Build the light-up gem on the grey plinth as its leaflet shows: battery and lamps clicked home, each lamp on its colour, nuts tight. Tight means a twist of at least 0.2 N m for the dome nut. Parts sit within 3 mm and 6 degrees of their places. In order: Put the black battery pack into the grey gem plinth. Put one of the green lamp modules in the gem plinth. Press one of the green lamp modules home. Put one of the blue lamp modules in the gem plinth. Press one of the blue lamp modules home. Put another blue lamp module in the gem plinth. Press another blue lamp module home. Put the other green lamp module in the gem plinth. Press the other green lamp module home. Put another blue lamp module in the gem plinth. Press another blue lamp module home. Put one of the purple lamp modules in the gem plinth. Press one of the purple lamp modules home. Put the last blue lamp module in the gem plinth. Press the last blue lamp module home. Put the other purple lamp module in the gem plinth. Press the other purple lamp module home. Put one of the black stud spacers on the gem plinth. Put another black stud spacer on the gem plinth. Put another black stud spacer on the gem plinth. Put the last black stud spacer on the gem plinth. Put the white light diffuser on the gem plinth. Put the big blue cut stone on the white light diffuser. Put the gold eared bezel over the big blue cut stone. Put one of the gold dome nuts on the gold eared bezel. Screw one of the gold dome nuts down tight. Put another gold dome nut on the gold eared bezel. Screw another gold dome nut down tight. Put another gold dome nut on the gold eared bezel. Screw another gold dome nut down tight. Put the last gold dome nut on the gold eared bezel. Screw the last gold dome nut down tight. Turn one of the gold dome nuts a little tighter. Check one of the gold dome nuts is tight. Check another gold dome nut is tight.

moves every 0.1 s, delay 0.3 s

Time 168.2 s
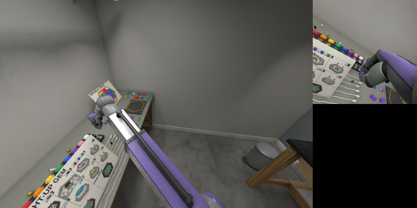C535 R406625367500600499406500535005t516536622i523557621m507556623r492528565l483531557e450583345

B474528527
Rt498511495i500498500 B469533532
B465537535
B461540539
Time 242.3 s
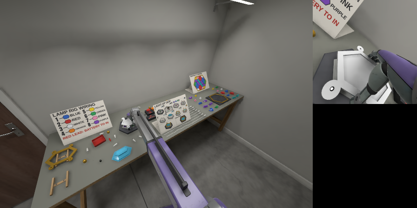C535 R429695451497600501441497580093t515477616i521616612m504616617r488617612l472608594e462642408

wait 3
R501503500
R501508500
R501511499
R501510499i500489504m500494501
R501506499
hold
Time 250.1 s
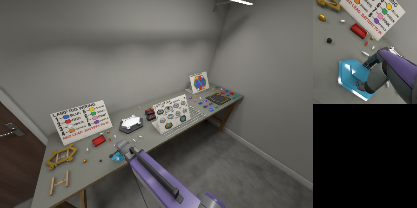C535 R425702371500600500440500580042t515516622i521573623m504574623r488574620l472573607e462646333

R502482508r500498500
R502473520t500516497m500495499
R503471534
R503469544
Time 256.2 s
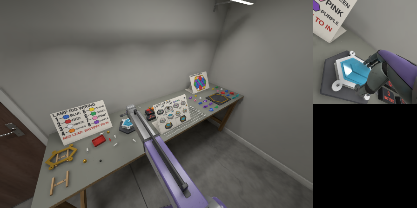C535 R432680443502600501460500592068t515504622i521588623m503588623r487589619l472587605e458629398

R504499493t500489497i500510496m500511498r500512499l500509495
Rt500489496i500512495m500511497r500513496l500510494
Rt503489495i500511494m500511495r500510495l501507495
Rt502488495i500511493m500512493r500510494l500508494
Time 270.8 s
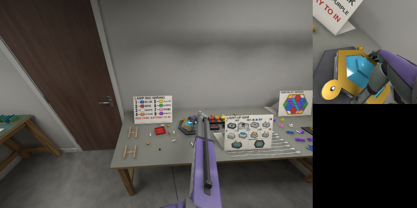C535 R588698444501600501487499599093t516477616i521617610m504617616r487618612l471609593e585644393

hold
hold
Rr500499500
Ri500496501
hold
Rr500501500
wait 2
R500499499500501500500t500502501i500498501m500499500
Rt501500500i500500501m500499500r500499500
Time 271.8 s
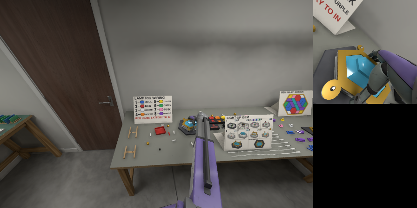C535 R588698444501600501487499599093t515476616i521617610m504617615r488620611l471609593e585644393

Rt500499500i500501500m500501500r500500499
R500498500i500501499m500501499r500501499l500501499
R500492499501499500500t500498500m500501499r500502499l500502498
R500482499t500498499i500501498m500501498r500502499
R500467499t500497497i500502498m500503498r500503498l500503497
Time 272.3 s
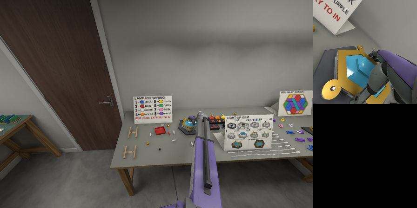C535 R588698444501600501488500599093t516476616i521619610m504618615r488619611l471609593e585644393

R499458499t500497496m500504498r500502498l499505495
R499460499m500503498l499505495
R500471499m500502499l499504496
R500485499t500501499
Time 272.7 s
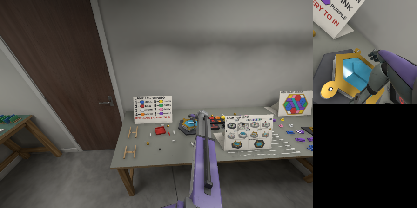C535 R588690444501600502487499599093t516473614i521620608m504620613r487622609l471612590e585639393

hold
hold
hold
hold
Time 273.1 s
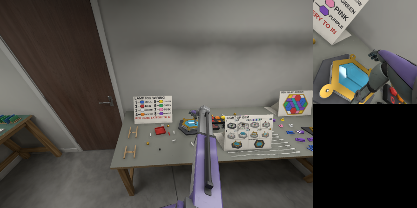C535 R587680444501600501487499599093t515471611i521621607m504623611r487623608l470617586e585629393

hold
Rt500502502i500498502m500499500r500499501
Rt501505506i501493507m501495504r500482507l501494506
Rt502512510i502487510m502489508r500442505l503466518
Rt499515508i502485509m502487509r502420484l507435509
Rt502511505m501487508r504431464l510427483
Rt501507502l508449469
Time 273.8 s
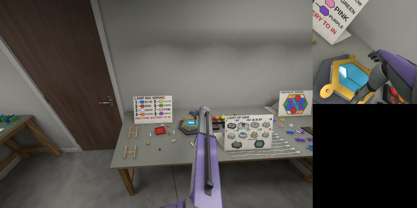C535 R587680444501600501487499599093t516475615i522617612m505620613r487613613l471614589e585629393

hold
Rt498501500l502496492
R499499499t498502500i500498501m500498500r500498497l502498495
R493499496500498500500t498506500i500495502m500495500
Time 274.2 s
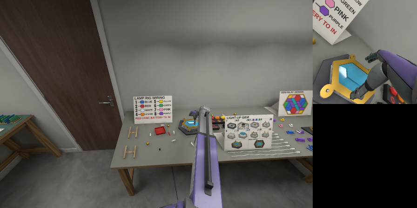C535 R587680444501600501487499599093t517489622i524604618m506606623r491533582l480536579e585629393

R484499492500496500500t499509500i500492503m500492500r500499498
R469500486500492500500t500510500i500491503m500490500
R457500480500489500500t500510500i500492502m500489500
R449501477500487500500t500510500i500492502m500489500
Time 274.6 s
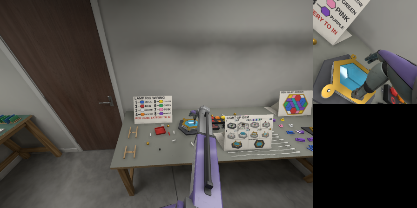C535 R586680443501600501486499599093t515493623i523601620m506602623r491531579l481532571e584629392

R446502475499486501500t500510500i500491501m500489500
R445503475499485501500t500509500i500490501m500489500
R445504475499485501500t500507499i500489500m500489500
R445505474500485500500t500506500i500489500m500495500
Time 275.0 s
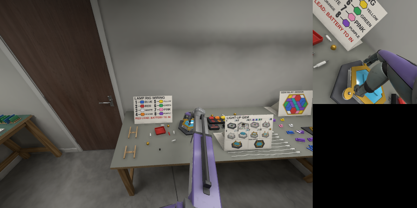C535 R572680437501600502474499597072t515504623i523592622m506590623r491531578l481532571e575630386

R445506474500486500500t500505500m500495500
R445507474500486501500t500506500i500498500m500496500
R446508475499486501500t500501500i500498500m500499500
R446508475499485501500t500501499i500496500m500496499r500500498l501500499
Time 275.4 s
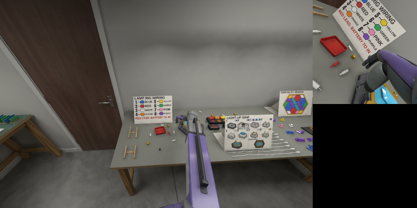C535 R548683426501600501454499589047t515515622i523577623m506578623r491531578l481532571e561631379

R446508475499485501500t500497500i500499500m500499500r500500499l501500500
R446508475500486501500t500501500
R446508475500486501500t500502500i500501500
R446509474499486500500t500504500
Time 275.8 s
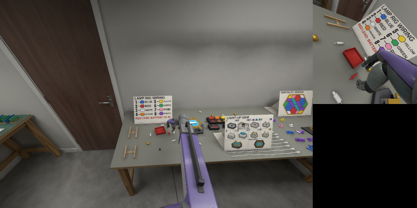C535 R527686416501600501438500578040t515518622i523573623m506574623r491531578l482532570e547633372

R447509475499485500500
R446509475500485501500
R446509475500485501500
R448511476499486501500
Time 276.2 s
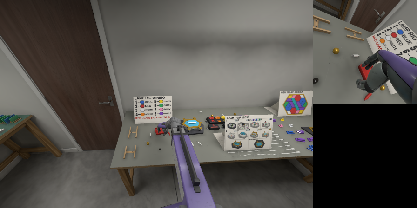C535 R507689407501600501424501565039t515520622i523574623m506574623r491531578l482532570e532636367

R452514478499488501500
R465515484500491501500
R479514490500494501500
R491509496
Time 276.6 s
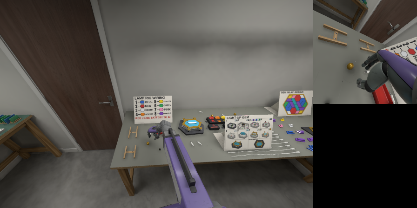C535 R489693398501600501414501551038t515521622i523574623m506574623r491531578l482532570e518639363

hold
hold
R501499499
hold
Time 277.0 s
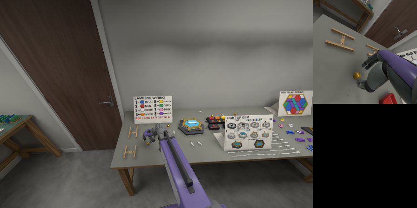C535 R478698394501600501410500543038t515521622i523574623m506574623r491531578l482532570e511643361

hold
hold
R502500500
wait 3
R501499499
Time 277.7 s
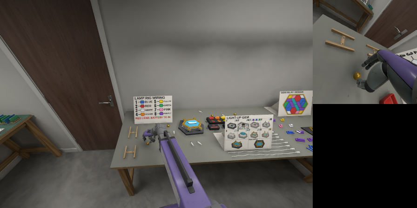C535 R479698394500600500410500543038t515521622i523574623m506574623r491531578l482532570e511644361

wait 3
R501504500
R502510500
R502516500
R501518500
R501515499
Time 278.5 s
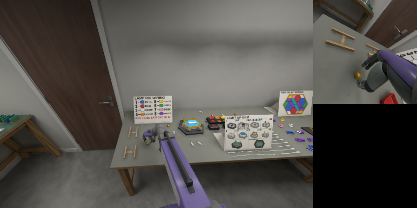C535 R479699394500600500410500543038t515521622i523574623m506574623r491531578l482532570e511644361

R501512499
hold
R500502500
hold
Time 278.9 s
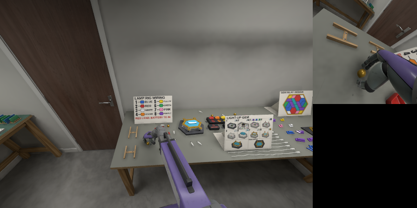C535 R479706394500600500410500543038t515521622i523574623m506574623r491531578l482532570e511649361

hold
R501499499
Rt500503500i500495500m500496500
Rt500507500i500491500m500492500
Rt500510500i500491500m500490500
Rt499511500i500493500m500494500
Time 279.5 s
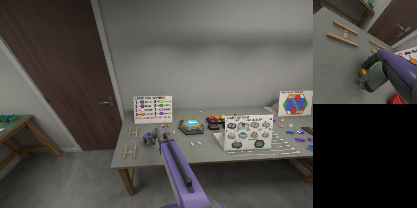C535 R479707394500600500410500543038t515521622i523574623m506574623r491531578l482532570e511651361

Rt499504500i500495499m500494500
Rt500501499i500497499m500498499
Rt501505497i499495499m500496498r500499498l501500499
Rt502511496i499494499m500495497r500499496l501499496
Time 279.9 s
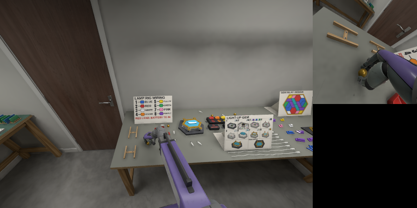C535 R479707394500600500410500543022t515528622i523565623m506565623r491531578l482532570e511651361

R501496500t502513496l502499496
R502490500r500499496l502500496
R511483503499501500500i499493499m500495499r500499496l502500496
R527479508500504500500r500499496l501499496
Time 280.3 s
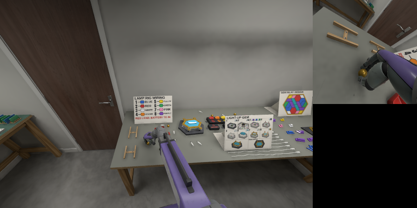C535 R479707394500600500410500543019t515529622i524563623m506563622r491531577l482532569e511651361

R542479513500506500500r500499496l501499496
R551481515500507500500m500495498r500499496l501500496
R556484517500507500500
R558487518500508500500r500499496l500500498
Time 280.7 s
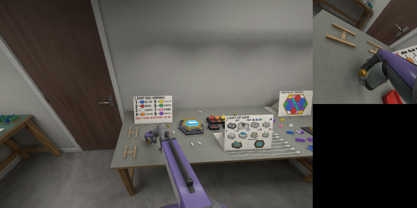C535 R483702395500600500411500545018t515529622i524563623m506563623r492530572l483531563e515646362

R558487518500508500500r500500496l500500498
R557487517500508499500
R557487517500508499500r500500496
R557488518500508499500
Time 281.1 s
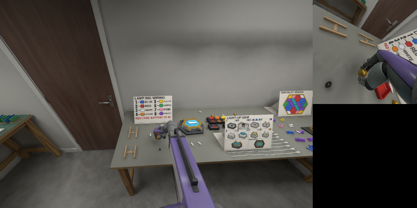C535 R503696401500600500415500553018t515529622i524563623m506563623r492529569l484531559e530642365

R557488518500508499500
R558488518500508499500
R558487517500508499500
R558487518500508500500
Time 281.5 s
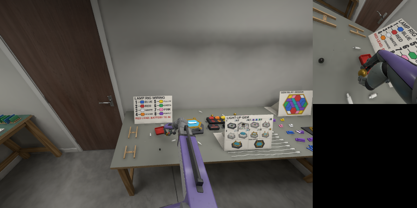C535 R525691408500600500422500562018t515529622i524563623m506563623r492528565l483531557e547638369

R557488517500508500500
R556488518500508499500
R556489517500508499500
R555492517500508499500
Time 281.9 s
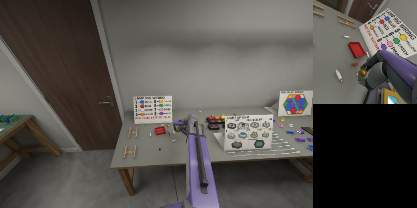C535 R547686415500600500429500570018t515529622i524563623m506563623r492528565l483531557e563634374

R546497514501506499500
R531504510501504499500
R516506505
R507504501
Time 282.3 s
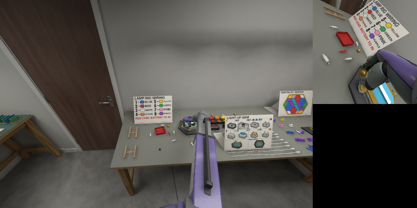C535 R568683422500600499436500577018t515529622i524563623m506563623r492528565l483531557e580631380

R502501499500501500500
hold
hold
hold
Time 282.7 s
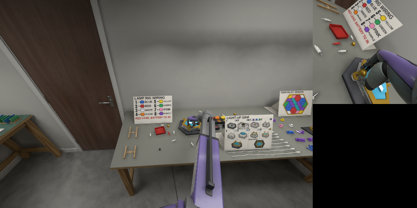C535 R577684425500600500439500579018t515529622i524563623m506563623r492528565l483531557e587632382

R499499500
R498499500
R498499500
R498499500
hold
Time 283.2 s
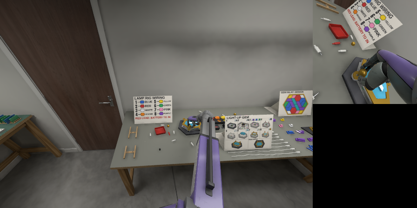C535 R577684425500600500440500580018t515529622i524563623m506563623r492528565l483531557e587633382

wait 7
R501499499
hold
hold
R500499499
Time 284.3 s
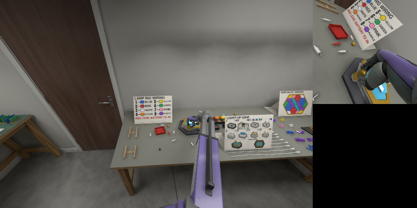C535 R576684425500600500440500580018t515529622i524563623m506563623r492528565l483531557e586633382

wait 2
R500505498
R500511498
R500513498
R500510499
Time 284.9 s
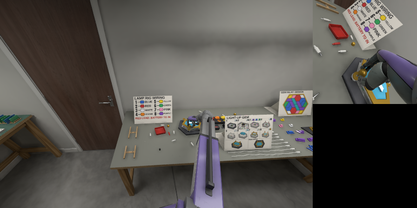C535 R577684425500600500440500580018t515529622i524563623m506563623r492528565l483531557e587633382

R500507499
R500506499
hold
hold
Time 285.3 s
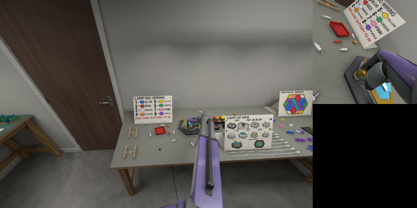C535 R577689425500600500440500580018t515529622i524563623m506563623r492528565l483531557e587636382

hold
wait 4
R500499499500503499500t503514495i499493498m500494497r500501498
R501499499500508499500t503515495i499492498m500493497
R500499499500525500500
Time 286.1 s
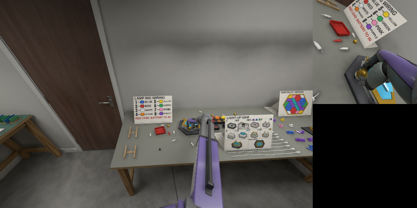C535 R577691425500600500440500580018t515530622i524563623m506563623r492528565l483531557e587638382

R500499499500543500500
R500499498501554500500
R500499498501558499500
R500499499501558499500
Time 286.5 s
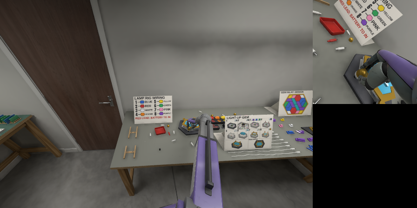C535 R577691425500600499458501591018t516530621i524563623m507563623r492529565l483531557e584638380

R499499499501557499500
R499499499501557499500
R500499499500557499500
R500499500500558499500
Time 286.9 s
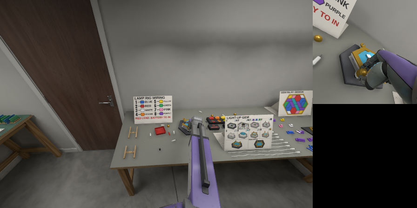C535 R577691425499600499531501595018t516531621i524564623m507564623r492529565l483531557e568637373

R500499500500558499500
R500499500499558499500
R501499499499558499500
R501499499499559500500
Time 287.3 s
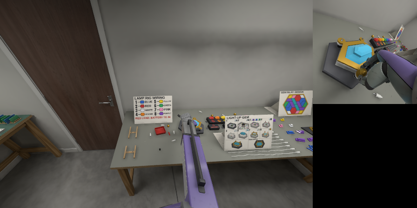C535 R577691425499600501588500548018t517531621i524564623m507564623r492529565l483531557e553638381

R501499499499558500500
R501499499499558500500
R501498499499555500500
R501498499499536500500
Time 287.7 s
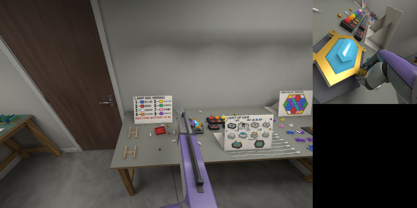C535 R577691424500600501596500474018t517530622i524563623m507563622r492529565l483531557e547638400

R500498499498517501500
R500498498499504501500
hold
hold
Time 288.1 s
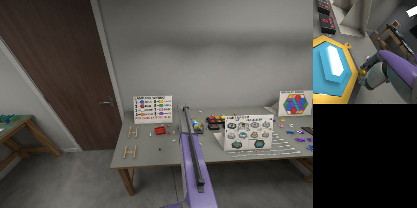C535 R577691425501600501565500424018t516530622i524563623m507563622r492529565l483531557e552638417

R501500499500497500500t500507498i499496499m500497499r500500499
R501502499500491500500t500501500i500501500m500501500r500499500l501500500
R501502499500474500500t500499500r499500500l499500500
R500501499500457500500i500501500m500501500r500500499l499500500
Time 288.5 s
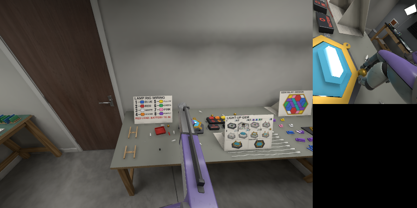C535 R577691424500600500564500423018t517530622i524563623m507563622r492529565l483531557e553638418

R500500499500445500500i500501500m500501500r500501500l500500501
R499499499500442500500t500499500m500501500l501500500
R500499499500442499500t500497500i500503500m500504500
R500499498501442499500t500496500m500503500
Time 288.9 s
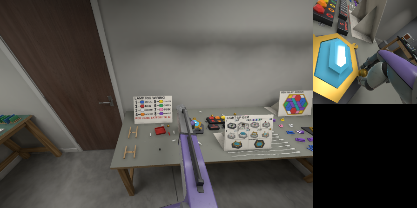C535 R577691425500600500588500453021t517528622i524564623m506564623r492529565l482530556e550639412

R500499498501442500500t500498500i500503500m500503500r500500502l500500502
R500498499501442500500t499500500i500502500m500502500r500499505l500500505
R500498499501442500500i500502500r500499506l500501510
R500498499501442500500r499500506l499501507
